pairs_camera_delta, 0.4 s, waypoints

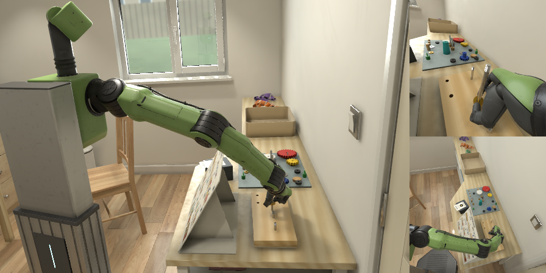R 252 253 1309, -20 78 59, 77 -24 59, 9, tips 17 30 107, 18 62 109, 6 45 63, -10 43 57. Base. Camera 737, -6 -94 -32

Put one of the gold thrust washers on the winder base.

position x=+1 y=+10 z=+3 rotation rx=+0.3 ry=+4.2 rz=+1.5 grip=-9 thumb thumb_x=-1 thumb_y=+3 thumb_z=-2 index index_x=+2 index_y=-6 index_z=-3 middle middle_x=+0 middle_y=+0 middle_z=+0 ring ring_x=+0 ring_y=+0 ring_z=+0 | base forward=+0 left=+0 turn_left=+0.0
